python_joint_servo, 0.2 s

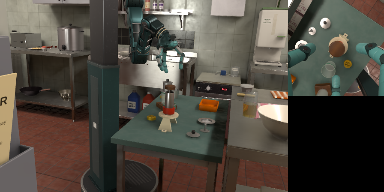R joints 107 21 120 36 -95 134, 19 -462 1085, -5 -35 -94, -68 70 -23, 84, tips 0 -51 153, 44 25 153, -44 25 153. Torso joints 777. Base. Camera -724 -1425 1278, 51 82 -26, 85 -53 3
arm.servo_j([1.861, 0.362, 2.096, 0.633, -1.653, 2.334])
arm.gripper.move(0.084)
arm.move_thumb(0.000, -0.051, 0.153)
arm.move_index(0.044, 0.025, 0.153)
arm.move_middle(-0.044, 0.025, 0.153)
torso.move(0.777)
base.move(0.000, 0.000, 0.000)

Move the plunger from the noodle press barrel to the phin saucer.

arm.servo_j([1.869, 0.363, 2.092, 0.640, -1.654, 2.331])
arm.move_index(0.043, 0.025, 0.153)
arm.move_middle(-0.043, 0.025, 0.153)
base.move(0.028, -0.001, -0.044)
